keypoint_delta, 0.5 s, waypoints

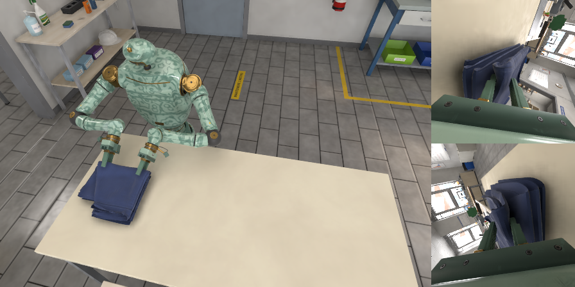R -581 1023 769, -17 45 -88, 10 89 44, 30. L -400 1032 722, -36 46 -81, -12 -89 -45, 29. Base. Camera 1106, -2 75 66, 100 3 0

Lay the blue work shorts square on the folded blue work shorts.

R511494551500496497501504501 L512494550500497499501505503 B500500500
